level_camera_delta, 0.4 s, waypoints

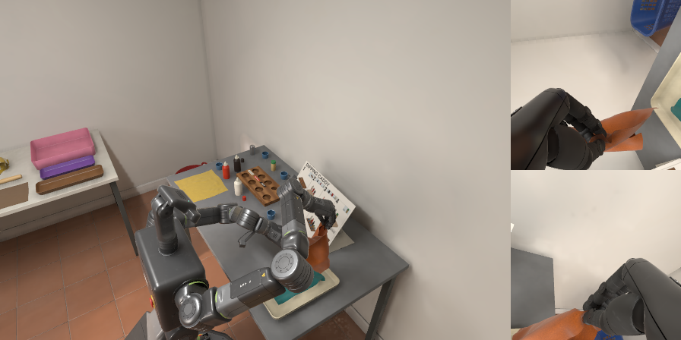R 244 888 898, 21 98 1, 98 -21 3, 0, tips 15 40 126, 22 50 126, 4 50 126, -13 47 121, -28 49 110. L 126 1006 906, 62 62 48, -59 -4 81, 0, tips 13 -43 123, 21 -55 126, 3 -54 125, -13 -50 122, -28 -52 109. Base. Camera 1281, -1 58 81, 100 2 0

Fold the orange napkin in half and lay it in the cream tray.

R520506488501485500500t502519493i498489496m500495498r500500500l500501500 L480465515484508520500t503488495i500509497m501502499r500499500l500500500 B500500500
